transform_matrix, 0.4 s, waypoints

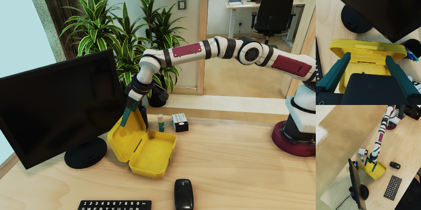R 639 158 946, 45 -6 -89, -12 -99 0, 80. Camera 372 705 1377, 22 -80 -55, -97 -22 -8
matrix: 0.883 -0.122 0.453 0.639 -0.108 -0.993 -0.056 0.158 0.456 0.000 -0.890 0.946; gripper: 0.080

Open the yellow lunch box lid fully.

matrix: 0.884 -0.122 0.451 0.595 -0.109 -0.992 -0.056 0.164 0.455 0.000 -0.891 0.986
